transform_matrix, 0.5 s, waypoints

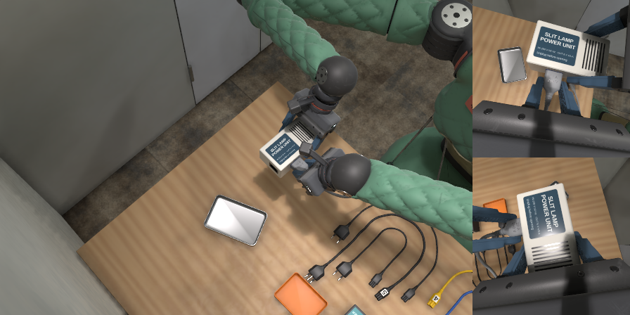R 619 -230 231, 51 4 -86, 9 -100 0, 75. L 653 -162 237, 8 -56 -83, -99 -12 -1, 29. Camera 1048 175 1506, -21 -33 -92, -80 60 -3
right matrix: 0.857 0.090 0.507 0.619 0.079 -0.996 0.043 -0.230 0.509 0.003 -0.861 0.231; gripper: 0.075
left matrix: 0.090 -0.993 0.075 0.653 -0.822 -0.117 -0.558 -0.162 0.563 -0.012 -0.827 0.237; gripper: 0.029

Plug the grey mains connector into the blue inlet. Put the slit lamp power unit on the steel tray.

right matrix: 0.852 0.099 0.514 0.619 0.084 -0.995 0.052 -0.229 0.517 -0.001 -0.856 0.234; gripper: 0.065
left matrix: 0.090 -0.994 0.061 0.652 -0.823 -0.109 -0.557 -0.157 0.560 0.000 -0.828 0.237; gripper: 0.040
